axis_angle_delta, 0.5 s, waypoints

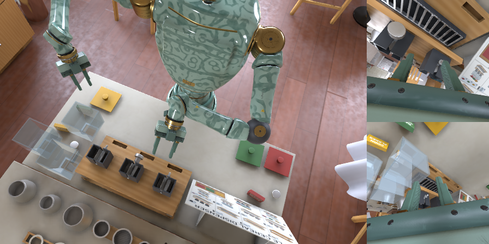R 391 -365 263, 23 35 -91, -83 56 0, 32. L 505 33 201, 71 -1 -71, -24 94 -24, 56. Base. Camera 790 166 1153, -42 -10 -90, -38 92 7

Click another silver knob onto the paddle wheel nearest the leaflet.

right position: 0.0 0.0 0.1; rotation: -0.99 0.11 -0.13 0.1
left position: -2.1 13.4 -3.1; rotation: -0.74 0.04 0.68 41.1
base: 0.0 0.0 0.0
